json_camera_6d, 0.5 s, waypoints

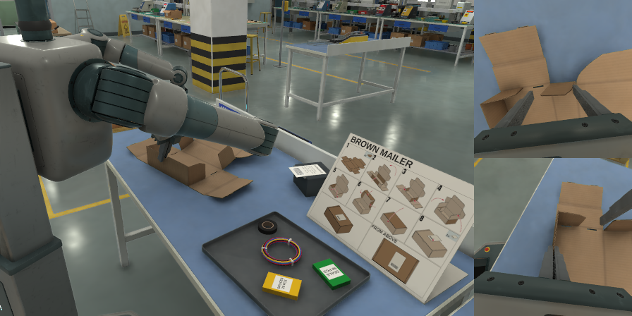R -291 -2 1415, -35 66 67, 69 -30 66, 3. L -238 -101 1588, -1 90 44, 71 -31 64, 102. Base. Camera 684, 1 -90 -43
{"right": {"position": [-0.291, -0.002, 1.415], "rotation": [-0.634, -0.691, 0.348, 0.690, -0.302, 0.657], "gripper": 0.003}, "left": {"position": [-0.238, -0.101, 1.588], "rotation": [-0.707, -0.318, 0.632, 0.707, -0.309, 0.636], "gripper": 0.102}, "base": [0.000, 0.000, 0.000]}

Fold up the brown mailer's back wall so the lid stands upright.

{"right": {"position": [-0.289, 0.002, 1.418], "rotation": [-0.625, -0.693, 0.359, 0.702, -0.299, 0.647], "gripper": 0.000}, "left": {"position": [-0.288, -0.097, 1.536], "rotation": [-0.707, -0.315, 0.633, 0.705, -0.246, 0.665], "gripper": 0.096}, "base": [0.000, 0.000, 0.000]}
